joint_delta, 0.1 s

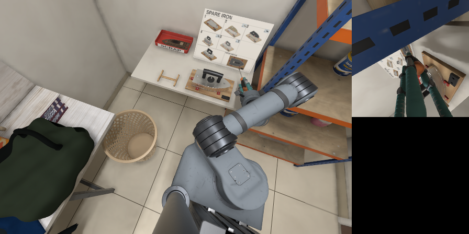R joints -53 94 74 111 102 86 -139, 649 -1 102, 91 23 -35, -24 -40 -88, 38. Torso joints 868. Base. Camera -5 190 828, 37 14 -92, 36 -93 0

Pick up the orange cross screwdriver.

R501485319544468323465486
